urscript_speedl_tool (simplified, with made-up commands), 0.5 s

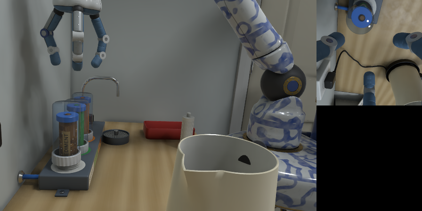R -156 41 515, -1 100 1, 98 1 -20, 69, tips 0 -43 147, 36 21 147, -37 21 147. Camera 307, 2 22 97, 100 -8 0

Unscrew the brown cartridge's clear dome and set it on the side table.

speedl(in_tool([0.010, -0.022, 0.036, 0.00, -0.01, 0.17]), a=5)
rq_move(118)
set_thumb([0.000, 0.000, 0.000])
set_index([0.000, 0.000, 0.000])
set_middle([0.000, 0.000, 0.000])
